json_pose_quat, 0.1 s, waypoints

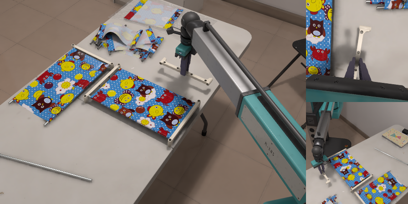R 146 -858 63, 0 0 -100, -72 -70 0, 14. Camera 560 228 1119, -16 -65 -74, -98 22 2
{"arm": {"position": [0.146, -0.858, 0.063], "rotation": [0.001, -0.921, 0.390, 0.000], "gripper": 0.014}}

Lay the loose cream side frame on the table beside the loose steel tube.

{"arm": {"position": [0.146, -0.858, 0.066], "rotation": [-0.001, -0.922, 0.388, 0.000], "gripper": 0.000}}
